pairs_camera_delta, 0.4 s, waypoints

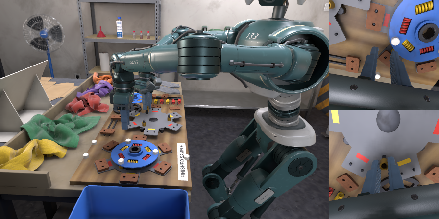R -76 -14 986, -3 91 41, -68 28 -68, 14. L -133 48 772, -3 92 40, -4 40 -92, 22. Base. Camera 455, 2 -91 -40

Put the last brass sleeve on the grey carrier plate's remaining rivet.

R: position x=+0 y=+9 z=+4 rotation rx=-0.1 ry=+0.3 rz=+0.1 grip=-14 | L: position x=+0 y=+0 z=-1 rotation rx=+0.1 ry=-0.6 rz=-0.3 | base forward=+0 left=+0 turn_left=+0.0
